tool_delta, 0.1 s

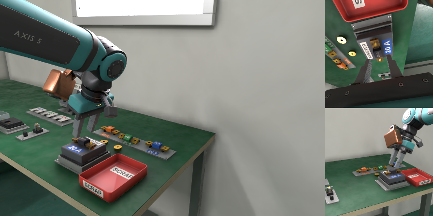R -212 256 565, -35 91 22, -53 0 -85, 38. Camera 359, 1 31 95, 100 -4 0

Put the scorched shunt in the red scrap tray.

R509500520
